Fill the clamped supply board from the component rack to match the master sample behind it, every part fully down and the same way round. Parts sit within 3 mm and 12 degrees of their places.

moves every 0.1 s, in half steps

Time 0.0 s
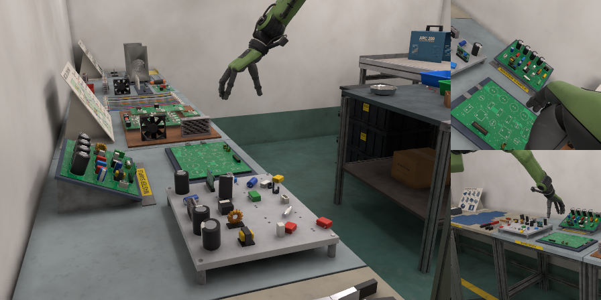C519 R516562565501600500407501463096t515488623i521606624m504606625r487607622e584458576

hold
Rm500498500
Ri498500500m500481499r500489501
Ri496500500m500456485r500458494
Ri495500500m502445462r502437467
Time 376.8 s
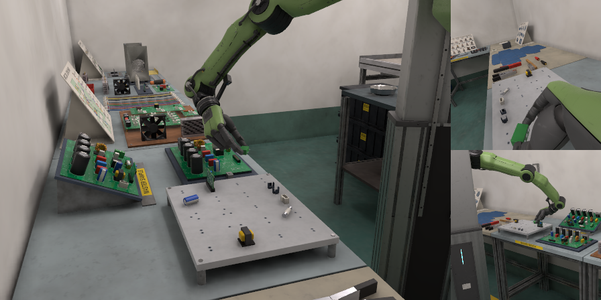C519 R512585506566572479469501405016t515525624i515565625m507545563r490543556e533502526

B500500426
B500500421
B500500418
B500500415
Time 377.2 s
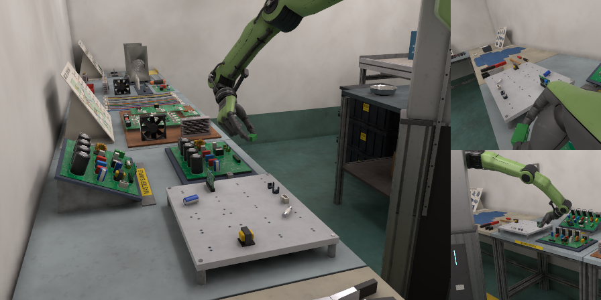C519 R520585534560572465449501414016t515525624i515565625m507545563r490543556e545502549

B500500414
R502498501 B500500413
B500500414
R500500500 B500500414
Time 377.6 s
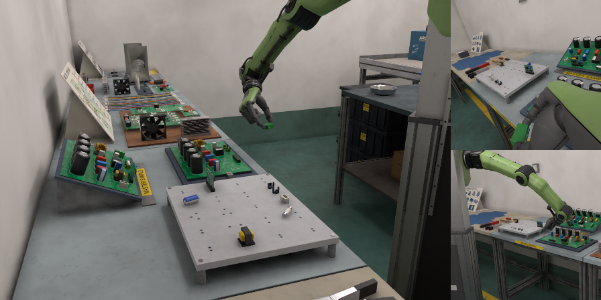C519 R536585563550572451429501429016t515525624i515565625m507545563r490543556e563502571

B500500416
B500500419
B500500422
B500499426
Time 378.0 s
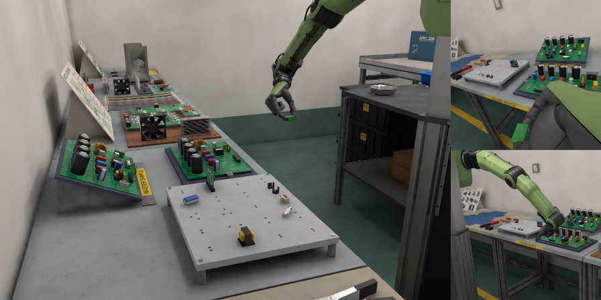C519 R557585586536572441414501448016t515525624i515565625m507545563r490543556e586502587

B500499432
B500499438
B500499444
B500499450
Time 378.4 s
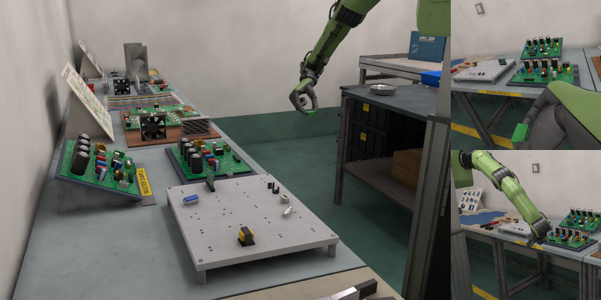C519 R577585600525572435406501465016t515525624i515565625m507545563r490543556e606502595

B500499458
R498500498 B500499466
B499499474
B499499482
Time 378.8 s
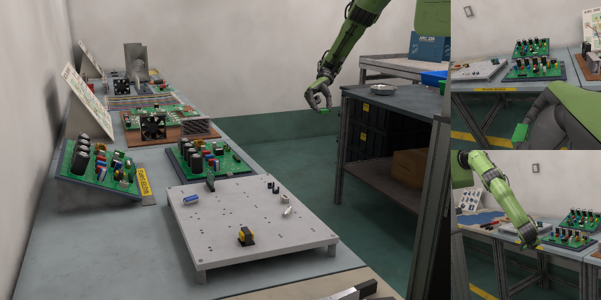C519 R589585606518572433403501475016t515525624i515565625m507545563r490543556e617502599

R498498498 B500499491
hold
hold
hold
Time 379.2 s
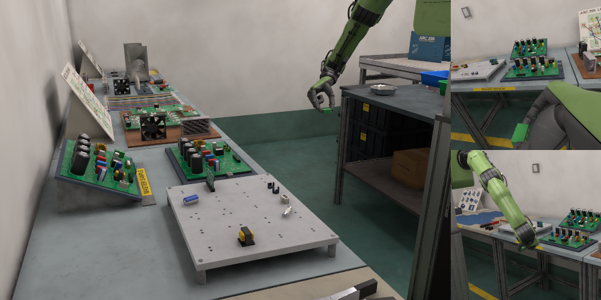C519 R591585606517572433403501476016t515525624i515565625m507545563r490543556e619502599

hold
Rt501520495
hold
hold
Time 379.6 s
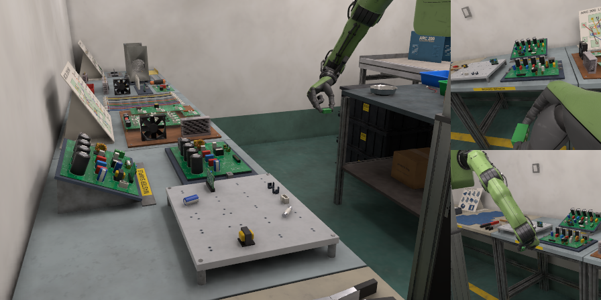C519 R591585606517572433403501476015t515525624i515565625m507545563r490543556e619502599

R498500498 B500500500
R484506500507498503500
R466512501512494508500
R444516504519490512500
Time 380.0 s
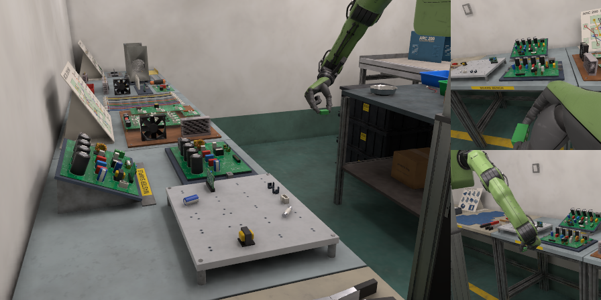C519 R588586607517575436403499474015t515525624i515565625m507545563r490543556e617501599

R428518508526486515500
R420518507528484516500
R418514508529484518500
R419512503529486518500
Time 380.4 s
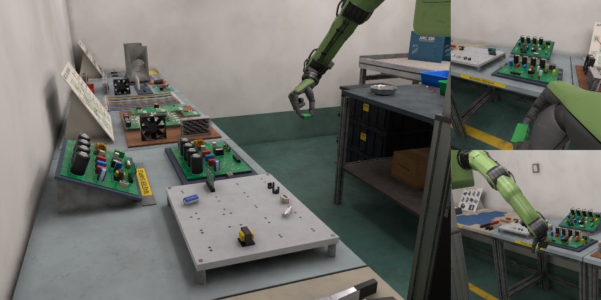C519 R572590609513587453407494463015t515525624i515565625m507545563r490543556e610499600

R418512499529484518500
R419510495528484516500
R417506496528486516500
R417504496529486518500
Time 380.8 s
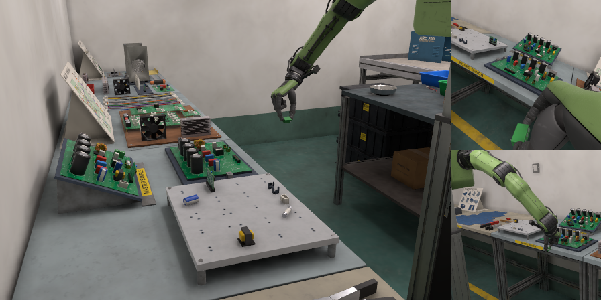C519 R554593609506596472413492452015t515525624i515565625m507545563r490543556e603496601

R419504495529486520500
R425504492527488519500
R428504491527490519500
R432504490527492519500
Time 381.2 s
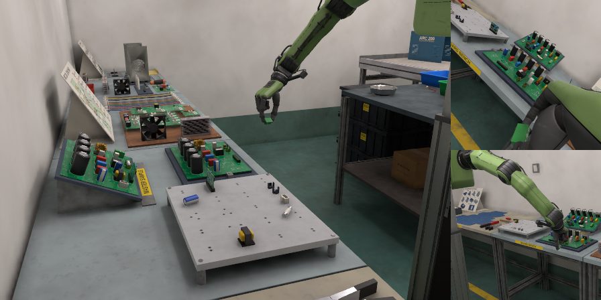C519 R538593608495600492419491443015t515525624i515565625m507545563r490543556e597495600

R432502490527494519500
R436502489525498519500
R440500489523500520500
R445500490522502518500
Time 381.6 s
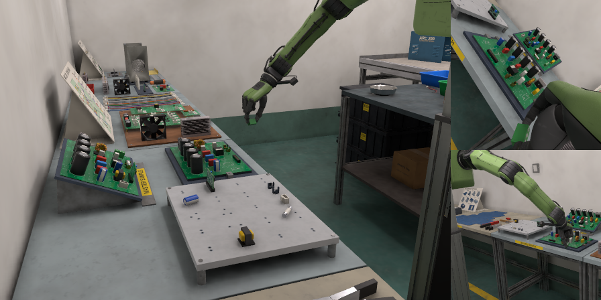C519 R524594607482598510421491439015t515525624i515565625m507545563r490543556e595496600

R449500491522502518500
R451500490522504516500
R452498488522506516500
R454496487519508514500
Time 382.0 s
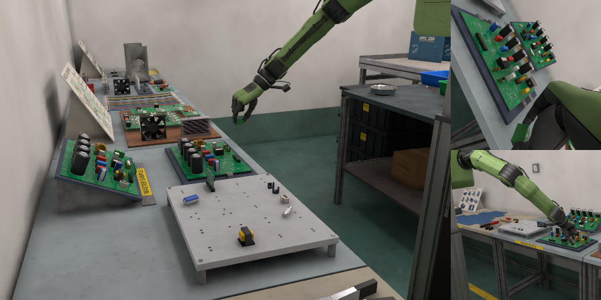C519 R513593605471592526420492440015t515525624i515565625m507545563r490543556e595499599

R458496487518510515500
R461496488517512513500
R464496485517512511500
R466496483514512509500
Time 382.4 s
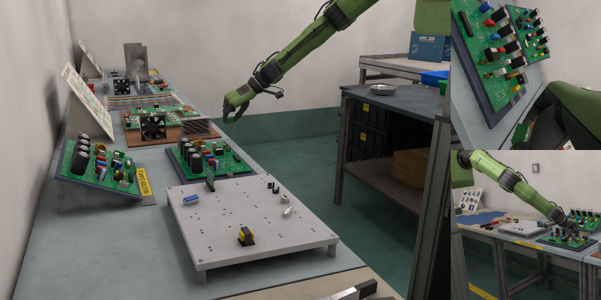C519 R505592603466585539417492445015t515525624i515565625m507545563r490543556e596505597

R467496481514512507500
R469496480511514506500
R473496477511514504500
R474496477511514504500
